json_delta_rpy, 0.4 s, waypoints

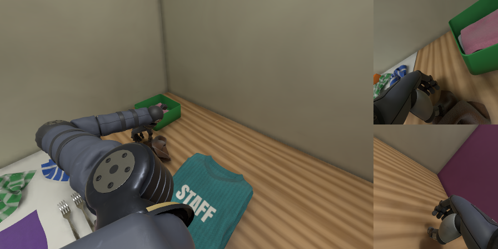R 420 -321 87, 26 -4 -97, 96 -13 26, 28, tips 15 25 124, 21 69 126, 4 69 125, -13 69 122, -28 71 109. L 147 672 49, 2 -1 -100, 63 -78 2, 34, tips 14 -22 123, 23 -71 126, 3 -70 126, -13 -70 121, -27 -72 109. Base. Head 63 39. Camera 89 76 597, 35 69 -63, 89 -45 0

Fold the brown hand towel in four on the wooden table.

{"right": {"position": {"x": 0.1, "y": 0.1, "z": 0.3}, "grip": 0.29, "thumb": {"thumb_x": 0.1, "thumb_y": -0.3, "thumb_z": 0.1}, "middle": {"middle_x": 0.0, "middle_y": -0.1, "middle_z": 0.0}, "ring": {"ring_x": -0.2, "ring_y": -0.4, "ring_z": 0.1}, "little": {"little_x": -0.1, "little_y": 0.3, "little_z": 0.1}}, "left": {"position": {"x": -12.0, "y": 1.8, "z": -3.6}, "rotation": {"roll": -0.9, "pitch": -0.2, "yaw": 28.4}, "grip": 0.36, "thumb": {"thumb_x": 0.5, "thumb_y": -0.2, "thumb_z": 1.1}, "index": {"index_x": -1.7, "index_y": -0.1, "index_z": -0.5}, "middle": {"middle_x": 1.2, "middle_y": -1.5, "middle_z": 0.1}, "ring": {"ring_x": 0.0, "ring_y": -2.3, "ring_z": 0.0}, "little": {"little_x": 0.1, "little_y": -0.9, "little_z": -0.1}}}
